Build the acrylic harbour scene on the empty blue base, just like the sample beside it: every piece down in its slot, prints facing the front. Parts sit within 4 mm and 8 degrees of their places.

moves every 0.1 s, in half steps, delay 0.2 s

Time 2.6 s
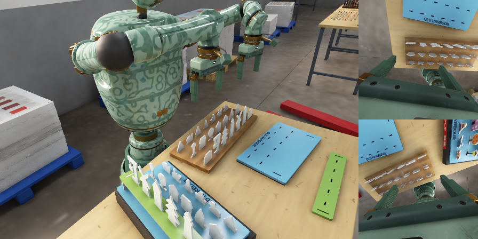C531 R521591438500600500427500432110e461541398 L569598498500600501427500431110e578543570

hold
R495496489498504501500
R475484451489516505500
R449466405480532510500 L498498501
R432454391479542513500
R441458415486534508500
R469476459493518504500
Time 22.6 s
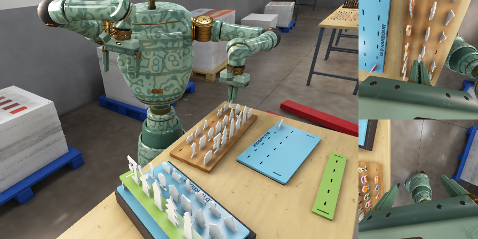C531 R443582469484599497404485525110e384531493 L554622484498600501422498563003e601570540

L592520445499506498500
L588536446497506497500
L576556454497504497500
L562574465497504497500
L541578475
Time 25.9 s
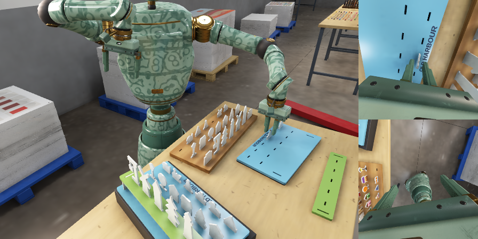C531 R443582469484599497404485525110e384531493 L588647463499600501428499569022e597580534

L435434521500496500500
L418450527500496500500
L411466529502494501500
L405480531502494501500
L403490531501494502500
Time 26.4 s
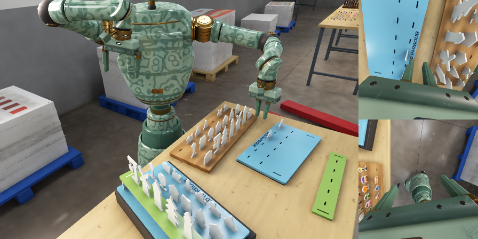C531 R443582469484599497404485525110e384531493 L576630468500600500426500567022e599574536

L401496532501494502500
L401502532502494501500
L401508532502496501500
L403512531501496502500
L405522531501496502500
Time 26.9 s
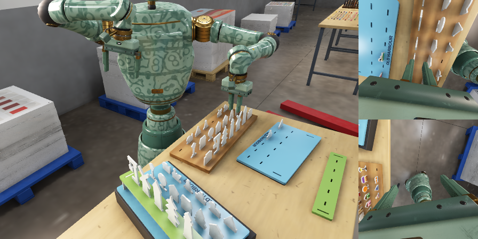C531 R443582469484599497404485525110e384531493 L550627476500600500422500563022e597574531

L414534528501496502500
L435546521501496502500
L460548514
L481542508
L495528504
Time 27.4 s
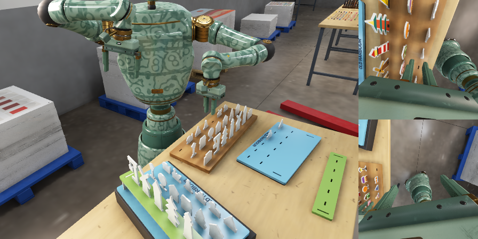C531 R443582469484599497404485525110e384531493 L527635483499600501420499559022e589580520

L499512502
hold
L500500500
hold
L500506500
L501528502
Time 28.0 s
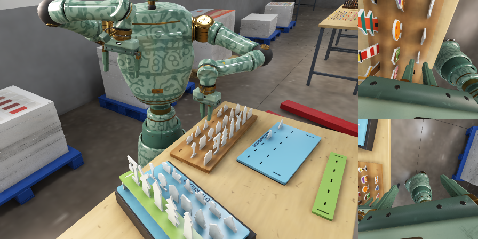C531 R443582469484599497404485525110e384531493 L525641484499600501420498559022e588584520

L501542502
L501532502
L500512500
hold
hold
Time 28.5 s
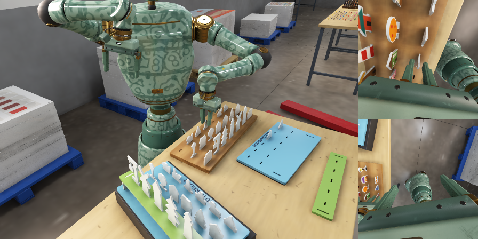C531 R443582469484599497404485525110e384531493 L525648484499600501420498559022e587587521

L501500502500500500478
hold
hold
hold
L500494500
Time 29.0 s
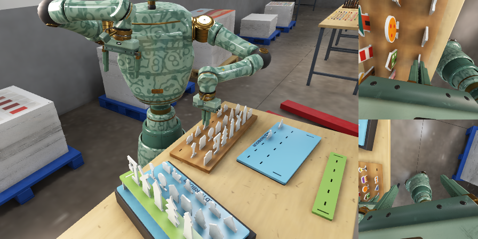C531 R443582469484599497404485525110e384531493 L525648484499600501420498559003e587587521

L500478500
L500458500
L506438498
L515424494500502500500
L532416482500504500500
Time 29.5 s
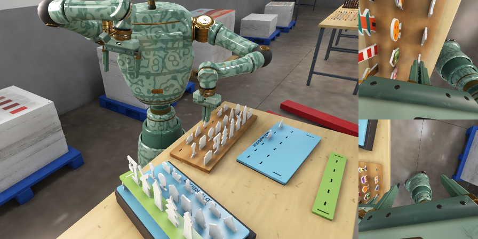C531 R443582469484599497404485525110e384531493 L525642484499600501420498559003e588585521

L552416472
L570432462502504499500
L584452454500506500500
L593472449499506498500
L597486448499506498500
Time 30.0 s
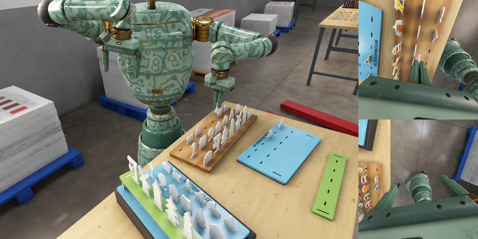C531 R443582469484599497404485525110e384531493 L538622477498600501422498562003e593573523

L597498448499504498500
L598512450498504499500
L594528451498506499500
L586546453499506498500
L571566460499504496500
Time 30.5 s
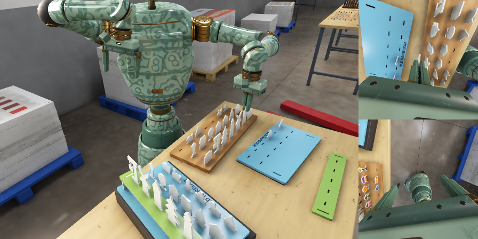C531 R443582469484599497404485525110e384531493 L564621462498600501425498566003e596572527

L556582471497504497500
L534584481
L516574491498502499500
L505554496
L500534500
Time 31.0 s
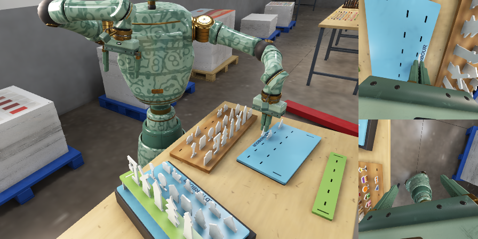C531 R443582469484599497404485525110e384531493 L579640454498600501427498569003e593580525

L498516501
hold
hold
hold
L499502502
L499504502
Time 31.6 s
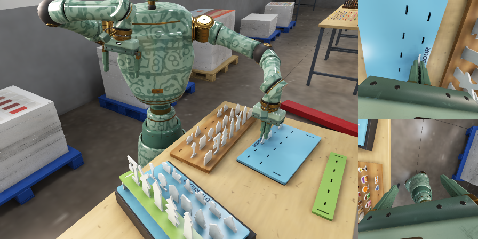C531 R443582469484599497404485525110e384531493 L579647454499600500428499569003e591583525

L500506500
L500508500
L500510500499502498500
L501510502
L499510502500500500500
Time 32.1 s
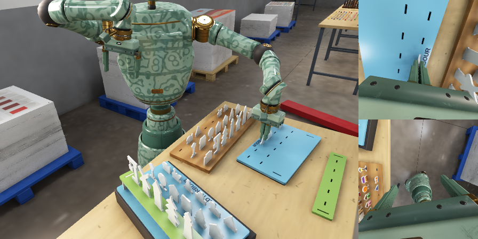C531 R443582469484599497404485525110e384531493 L579648454499600500428499569003e591584525

L500506500
hold
hold
hold
L500500500500500500519
hold
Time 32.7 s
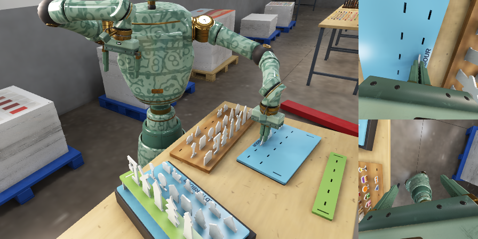C531 R443582469484599497404485525110e384531493 L579650454499600500428499570003e591585525

hold
hold
L499494502
L499478502
L498460501
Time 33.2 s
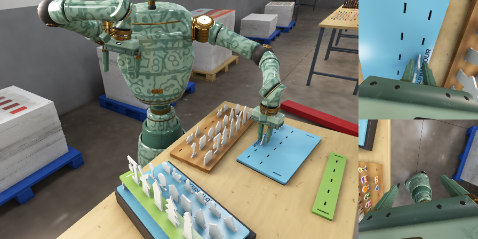C531 R443582469484599497404485525110e384531493 L579650454499600501428499570022e591585524

L490440501500498500500
L473426502
L447424503500498500500
L423430506500496500500
L406448507502494499500
